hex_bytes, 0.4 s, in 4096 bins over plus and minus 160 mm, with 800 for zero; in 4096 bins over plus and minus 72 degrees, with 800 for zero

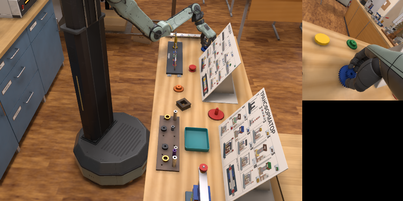R 393 1025 1718, 0 100 0, 78 0 -62, 31, tips 19 29 149, 31 79 150, 8 79 150, -13 49 79. Base. Camera 1053, 1 66 75, 100 -2 0

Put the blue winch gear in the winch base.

7EF7FC7D6800800800E4680A8E17CD7F278A7E98007C37DF8007FE7D4800800800
